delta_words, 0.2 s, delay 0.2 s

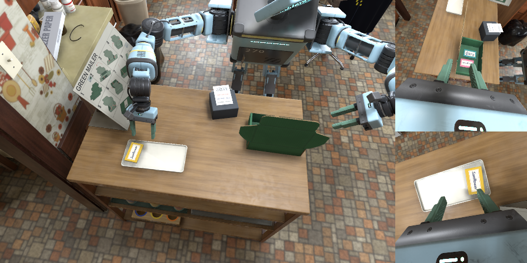R -238 906 535, -8 90 -43, -98 0 19, 72. L 454 730 480, -70 70 12, 18 1 98, 40. Base. Camera 1879, -1 86 52, 100 2 0

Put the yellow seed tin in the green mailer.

R left 47 down 36 near 16 tipaway 0 L right 0 B500500500
